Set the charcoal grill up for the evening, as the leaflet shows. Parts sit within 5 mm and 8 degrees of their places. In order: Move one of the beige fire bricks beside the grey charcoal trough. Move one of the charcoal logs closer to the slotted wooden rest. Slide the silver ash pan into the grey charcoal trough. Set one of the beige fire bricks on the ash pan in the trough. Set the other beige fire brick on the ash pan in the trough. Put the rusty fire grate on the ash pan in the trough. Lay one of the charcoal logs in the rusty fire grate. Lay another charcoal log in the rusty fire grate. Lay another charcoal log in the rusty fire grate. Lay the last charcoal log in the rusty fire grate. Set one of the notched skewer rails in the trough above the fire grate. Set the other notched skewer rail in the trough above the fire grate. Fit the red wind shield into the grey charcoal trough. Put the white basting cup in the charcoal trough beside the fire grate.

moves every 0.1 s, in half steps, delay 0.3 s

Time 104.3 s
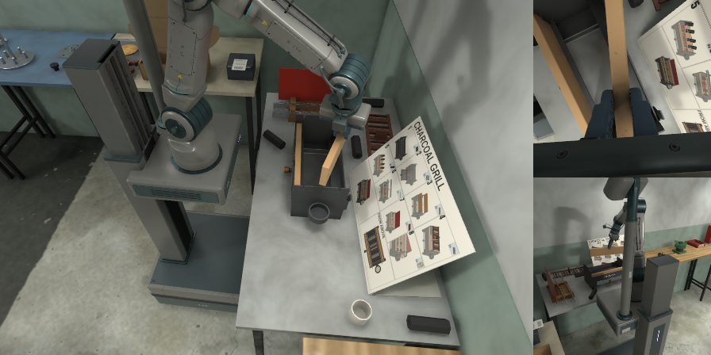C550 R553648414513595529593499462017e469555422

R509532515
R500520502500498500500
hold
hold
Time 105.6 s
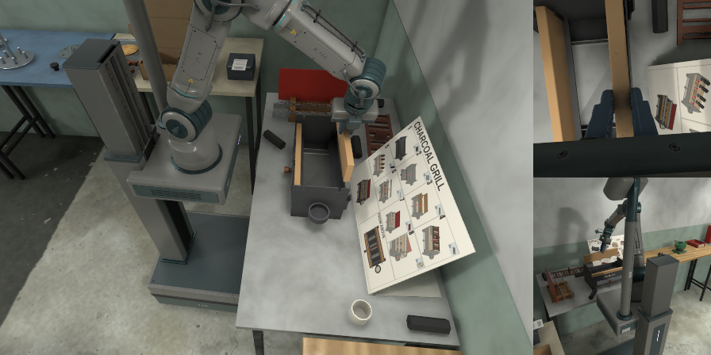C550 R559657425503595531600500491017e481559420

R499546496510500498500
R499550494512500500500
R497544496
R499530496504500499500
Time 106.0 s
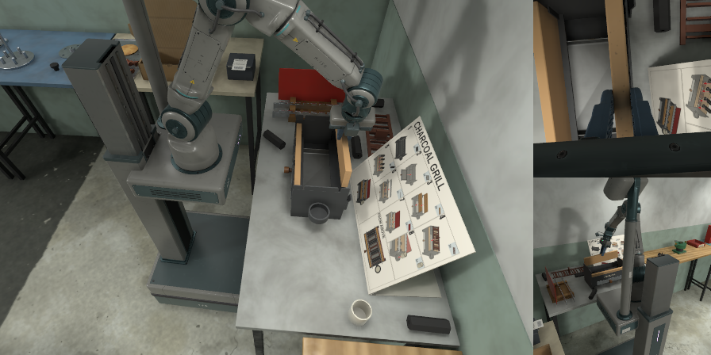C550 R559664425503594533600500490017e483560418

R504516497502500500500
R508508497
R508508499
R502510500
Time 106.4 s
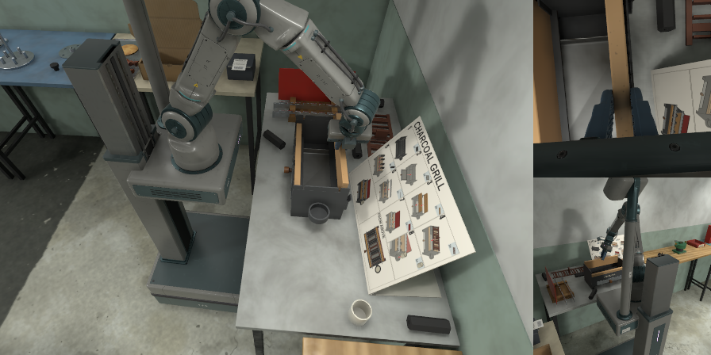C550 R559672424504593537600500490017e488564414

R500516500
R498524498
R498534500
R496538501
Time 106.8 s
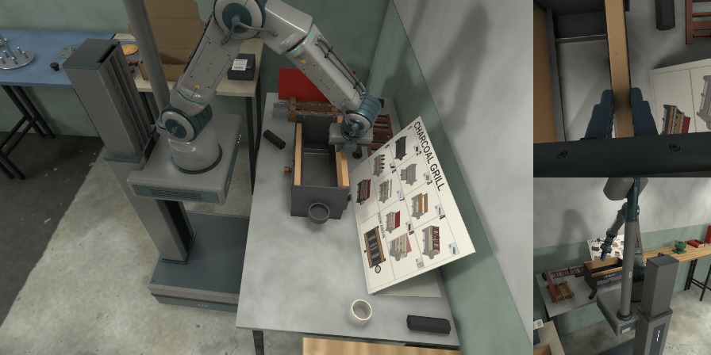C550 R560675424503593538600500490017e491565413

R496530501
R496518499
R498506498
hold
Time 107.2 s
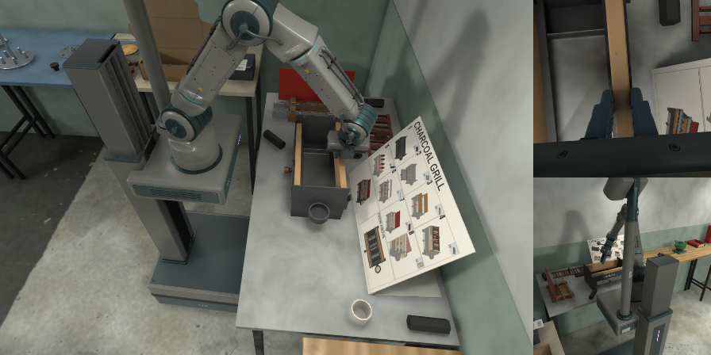C550 R560683424503593538600500491017e494567412

hold
R500496500
hold
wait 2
R500500500500500498511
